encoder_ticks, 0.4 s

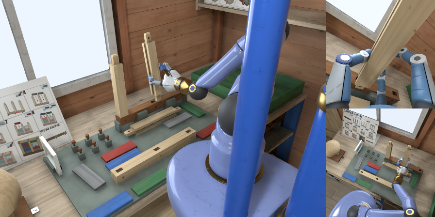R joints 72 64 50 127 -36 -56 53, 616 -152 1012, 100 4 -8, 4 -100 6, 45, tips 0 -27 147, 27 18 147, -27 19 148. Torso joints 580. Base. Camera -272 500 1519, 67 -52 -53, -63 -78 -3
2872,2774,2614,3488,1643,1415,2653,45,0,-27,147,27,18,147,-27,19,148,580,0,0,2048

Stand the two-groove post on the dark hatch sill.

2837,2848,2617,3434,1642,1357,2653,30,0,-8,140,19,2,142,-19,2,143,580,0,0,2048
